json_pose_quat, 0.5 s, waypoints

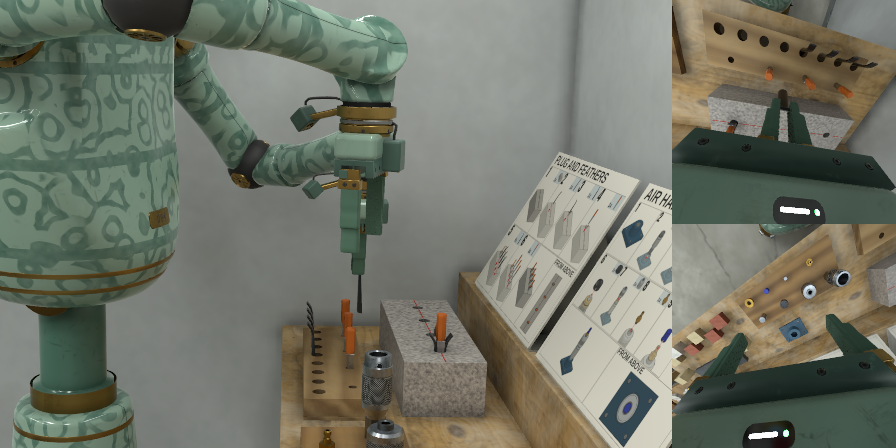R 471 -130 344, 0 0 -100, 0 100 0, 110. L 365 294 207, -3 6 -100, -31 95 7, 12. Base. Camera 722 -1196 548, -25 95 -17, 96 26 3
{"right": {"position": [0.471, -0.130, 0.344], "rotation": [0.000, 0.000, -1.000, 0.000], "gripper": 0.110}, "left": {"position": [0.365, 0.294, 0.207], "rotation": [0.010, 0.157, -0.987, -0.032], "gripper": 0.012}, "base": [0.000, 0.000, 0.000]}

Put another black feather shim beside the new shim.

{"right": {"position": [0.471, -0.131, 0.344]}, "left": {"position": [0.470, 0.333, 0.192], "rotation": [0.011, 0.160, -0.985, -0.064], "gripper": 0.000}}
